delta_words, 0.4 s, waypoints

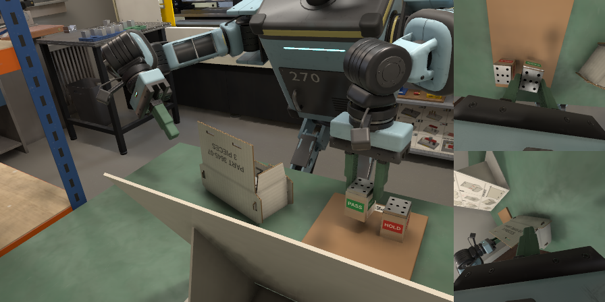R -143 303 679, 47 71 -53, -46 71 54, 0. L 200 360 510, 1 100 0, -75 0 66, 35. Base. Camera 445, -4 47 88, 100 9 0

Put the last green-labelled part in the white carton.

R right 0 open 1 L left 40 up 72 away 33 cw 1 close 15 B500500500
